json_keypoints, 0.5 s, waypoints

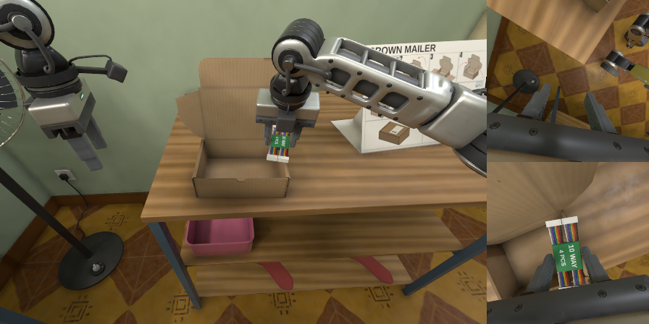R 511 -85 129, 27 -3 -96, -15 -99 -1, 46. L 427 274 162, -1 0 -100, -94 -35 1, 56. Base. Head 0 42. Camera 124 0 411, 74 0 -67, 0 -100 0
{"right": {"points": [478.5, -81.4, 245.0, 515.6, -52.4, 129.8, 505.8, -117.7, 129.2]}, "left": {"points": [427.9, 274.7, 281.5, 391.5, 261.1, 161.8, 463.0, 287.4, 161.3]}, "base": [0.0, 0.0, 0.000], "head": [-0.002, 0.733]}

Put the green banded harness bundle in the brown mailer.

{"right": {"points": [484.7, -27.6, 187.2, 519.4, 1.4, 72.6, 519.9, -54.9, 72.3]}, "left": {"points": [427.9, 275.0, 281.5, 391.5, 261.3, 161.8, 462.9, 287.6, 161.3]}, "base": [0.1, 0.0, 0.000]}
